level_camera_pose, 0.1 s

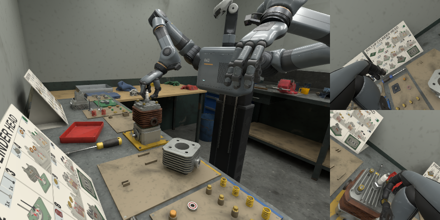R -65 201 805, -1 100 1, -89 0 -45, 0, tips 16 35 107, 25 56 109, 6 45 64, -13 42 57. L 199 53 444, 0 100 0, 77 0 64, 96, tips 17 13 122, 29 -106 123, 6 -107 125, -18 -107 121. Base. Camera 379, 1 29 96, 100 -4 0
R484550451499600501411500455000t500500500i500500500m500500500r500500500 L550513361500600500577500564096t500500500i500500500m500500500r500500500 B500500500

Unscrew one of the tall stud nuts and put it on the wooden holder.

R484551451499600501423500436000t503508496i499493496
